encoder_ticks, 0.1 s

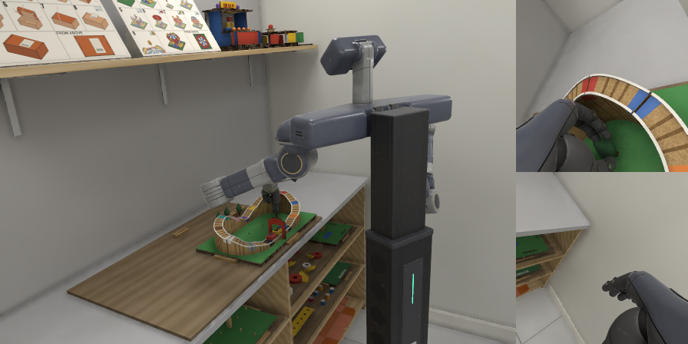R joints 88 29 -26 116 29 -104 -10, 299 -522 172, 0 0 -100, 83 -56 0, 96, tips 15 -12 123, 21 106 124, 4 106 125, -13 107 122, -28 104 102. L joints 38 66 -98 95 43 -53 39, 513 52 66, 0 -2 -100, -87 50 -1, 19, tips 15 -30 124, 23 -64 125, 6 -63 125, -10 -43 56, -22 -42 51. Torso joints 638. Base. Camera -918 854 725, 85 -44 -28, -47 -88 -8
3051,2375,1748,3366,2374,864,1934,96,15,-12,123,21,106,124,4,106,125,-13,107,122,-28,104,102,2480,2800,936,3132,2543,1447,2489,19,15,-30,124,23,-64,125,6,-63,125,-10,-43,56,-22,-42,51,638,0,0,2048

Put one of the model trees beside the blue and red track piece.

3051,2376,1748,3366,2374,863,1935,96,15,-12,123,21,106,124,4,106,125,-13,107,122,-28,104,102,2480,2802,926,3128,2539,1456,2497,4,16,-43,121,22,-57,123,6,-57,123,-10,-43,56,-22,-42,51,638,0,0,2048
